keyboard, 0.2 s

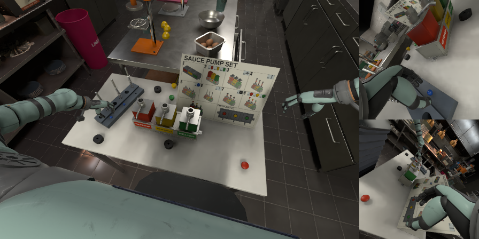R 394 417 287, 0 100 0, -88 0 48, 44, tips 12 11 105, 18 67 106, 3 67 106. L -379 637 436, 1 100 0, -77 0 -64, 36, tips 13 -15 105, 17 -64 105, 4 -64 105. Base. Head 14 57. Camera 704, 0 85 53, 100 0 0

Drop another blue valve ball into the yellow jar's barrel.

L> d1 f3 x1
